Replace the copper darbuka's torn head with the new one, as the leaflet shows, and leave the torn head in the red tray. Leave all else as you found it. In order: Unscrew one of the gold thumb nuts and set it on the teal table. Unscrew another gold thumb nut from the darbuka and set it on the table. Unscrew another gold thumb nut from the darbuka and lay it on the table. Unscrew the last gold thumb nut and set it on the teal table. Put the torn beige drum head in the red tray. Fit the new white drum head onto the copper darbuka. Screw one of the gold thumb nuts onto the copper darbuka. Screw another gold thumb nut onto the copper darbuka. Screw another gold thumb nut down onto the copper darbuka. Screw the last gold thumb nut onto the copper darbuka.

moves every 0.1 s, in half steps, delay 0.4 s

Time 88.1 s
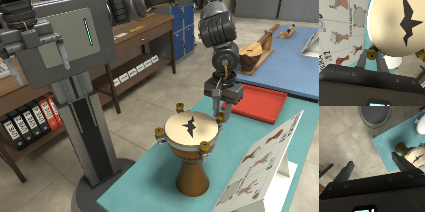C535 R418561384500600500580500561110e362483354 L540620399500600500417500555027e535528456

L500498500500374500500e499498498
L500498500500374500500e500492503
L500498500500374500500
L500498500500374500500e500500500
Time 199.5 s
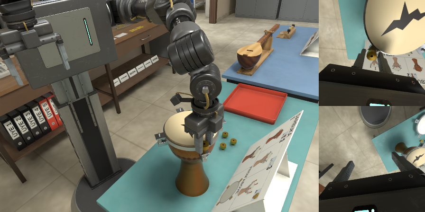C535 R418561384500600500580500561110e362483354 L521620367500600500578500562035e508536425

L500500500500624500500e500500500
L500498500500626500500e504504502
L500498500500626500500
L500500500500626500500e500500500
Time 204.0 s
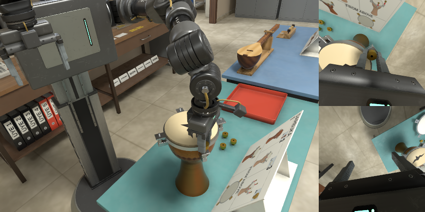C535 R418561384500600500580500561110e362483354 L521620367500600500459500409027e508536425

L498500501500374500500
L498500501500374500500e504502502
L498498501500374500500e501494502
L498498501500372500500e501494502
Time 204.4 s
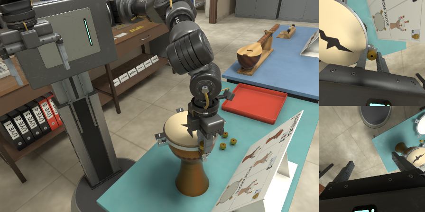C535 R418561384500600500580500561110e362483354 L521620367500600500534500406026e508536425

L498500501500374500500e500500500
L498500501500374500500e500500500
L498500501500376500500
L501500502500382500510e504504502
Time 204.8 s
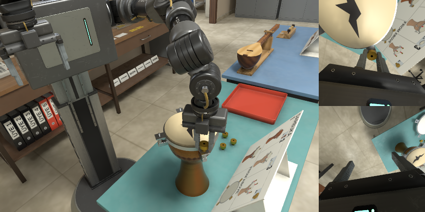C535 R418561384500600500580500561110e362483354 L521620367500600500594500467026e508536425

L501500502500422500509
hold
hold
L500498500500508500500
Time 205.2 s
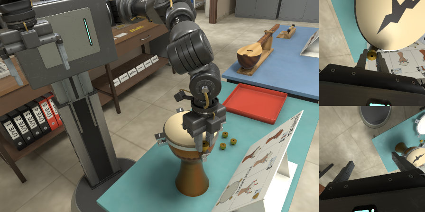C535 R418561384500600500580500561110e362483354 L521620367500600500580500560026e508536425

L500498500500550500500
L500498500500594500500
L500500500500620500500
L498500501500624500500
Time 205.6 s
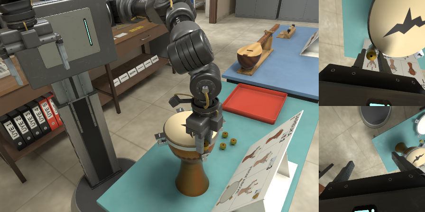C535 R418561384500600500580500561110e362483354 L521620367500600500563500578035e508537425

L500500500500628500500
L500500500500626500500e502492503
L500498500500626500500e500498500
L500500500500624500500e500500500
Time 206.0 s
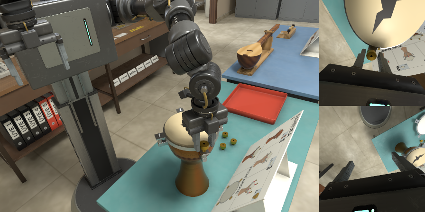C535 R418561384500600500580500561110e362483354 L521620367500600500597500524035e508534426

L500500500500626500500e500500500
L500500500500626500500e500502500
L500498500500626500500e501498502
L500500500500626500500e500500500
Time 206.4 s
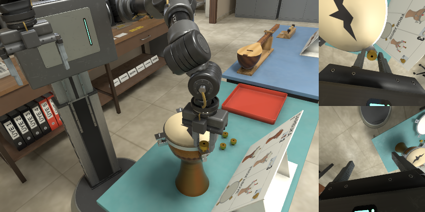C535 R418561384500600500580500561110e362483354 L521620367500600500586500449035e508532426

L500500500500626500500e500500500
L501500502500626500500e500500500
L500498500500628500500e501500502
L500498500499626498500e500498500
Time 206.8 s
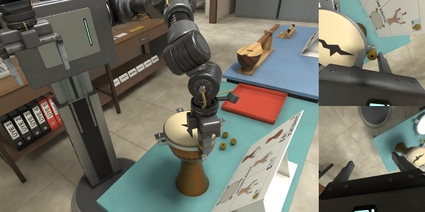C535 R418561384500600500580500561110e362483354 L521619367500600500504500400035e508531426

L500500500500626500500e501498502
L500500500500626500500e500500500
L500500500500626500500e499502498
L500500500500626500500e500500500
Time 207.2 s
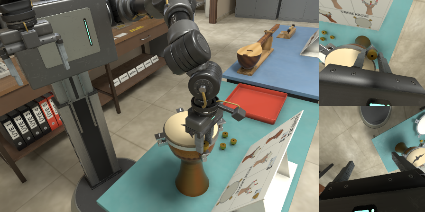C535 R418561384500600500580500561110e362483354 L521619367500600500425500434035e507531426

L500500500500626500500e500500500
L498500501500626500500e500500500
L498500501500626500500e500500500
L501500502500618500500
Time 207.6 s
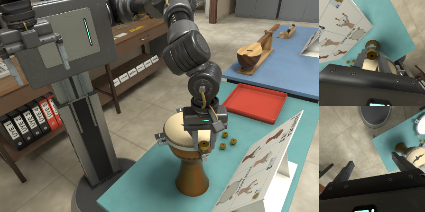C535 R418561384500600500580500561110e362483354 L521619367500600500401500516035e507531426

L501500502500578500500
hold
hold
L500500500500500500500
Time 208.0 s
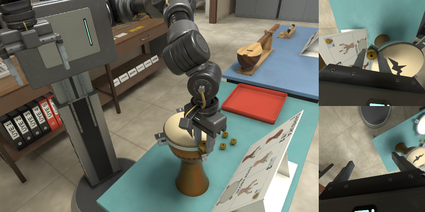C535 R418561384500600500580500561110e362483354 L521620367500600500449500586035e507531426

hold
hold
L500498500500498500485
hold
L500500500500500500500
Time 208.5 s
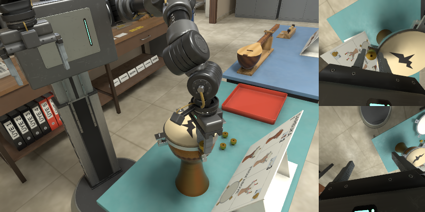C535 R418561384500600500580500561110e362483354 L521620367500600500471500596035e507529426

hold
L500500503500474500500
L500500503500426500500
L498500501500390500500
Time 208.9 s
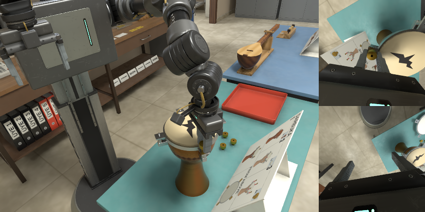C535 R418561384500600500580500561110e362483354 L521619367500600500471500596027e507530426

L498500501500376500500
L498500501500374500500
L500500503500374500500e506516501
L500500503500372500500e504504502
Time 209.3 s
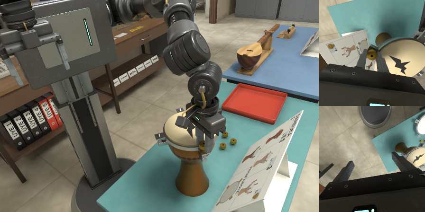C535 R418561384500600500580500561110e362483354 L521619367500600500442500582027e507531426

L498500501500374500500e500500500
L498500501500374500500e500502500
L498500501500376500500e500500500
L498500501500374500500e500500500
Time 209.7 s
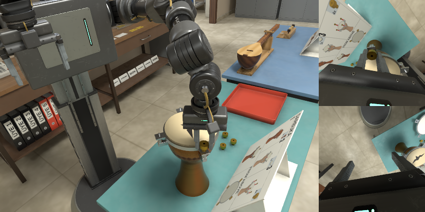C535 R418561384500600500580500561110e362483354 L521619367500600500400500507027e508536425

L498500501500374500500e500500500
L498500501500374500500e500502500
L500500503500374500500e500502500
L500500503500374500500e500500500
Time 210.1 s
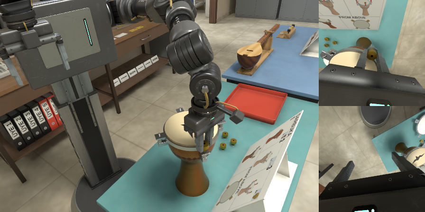C535 R418561384500600500580500561110e362483354 L521619367500600500431500427027e508536426

L500500503500374500500e501496502
L500500503500374500500e500500500
L500500503500374500500e500500500
L498500501500374500500e500500500
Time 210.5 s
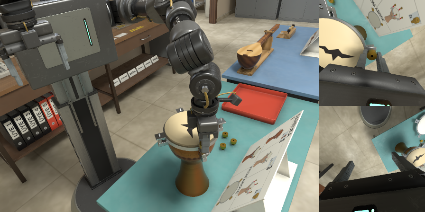C535 R418561384500600500580500561110e362483354 L521619367500600500513500401027e508536426

L498500501500374500500e500500500
L498500501500374500500e500500500
L500500503500374500500e500500500
L500500503500374500500e500500500
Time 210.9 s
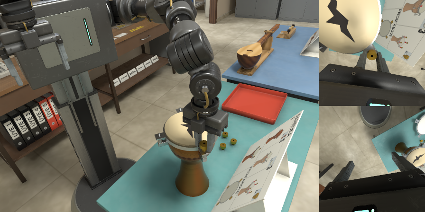C535 R418561384500600500580500561110e362483354 L521619367500600500585500447027e508536426

L500500503500374500500
L500500503500400500510
L500500503500446500508
hold
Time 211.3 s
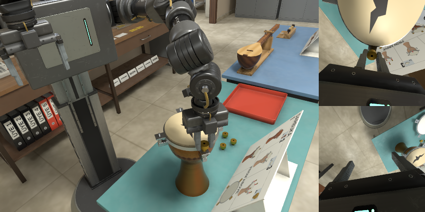C535 R418561384500600500580500561110e362483354 L521619367500600500595500532027e508536425

hold
L499500498500528500500
L499500498500574500500e500478503
L499498498500610500500
